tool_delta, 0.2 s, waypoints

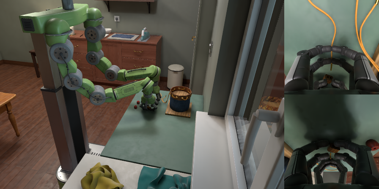R 52 830 1274, 9 93 35, -97 1 25, 11, tips 19 -14 131, 18 14 130, -18 14 131, -18 -14 131. L 82 837 1369, 0 100 1, 97 0 -26, 0, tips 18 6 132, 18 -6 132, -18 -6 132, -18 7 132. Base. Camera 1638, 0 49 87, 100 0 0

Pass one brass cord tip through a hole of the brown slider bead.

R501501503500500500501t500499500i500500501m500506504r500500500 L504500501500500500501t500494496i500508495m500509495r500492495 B500500500
